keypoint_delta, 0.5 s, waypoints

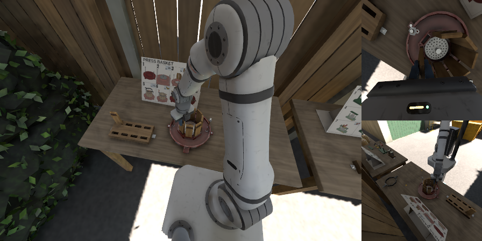R 8 635 409, -1 100 0, 82 0 57, 13. Base. Camera 784, 0 83 55, 100 0 0

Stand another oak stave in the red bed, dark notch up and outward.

R500530500511499508490499494
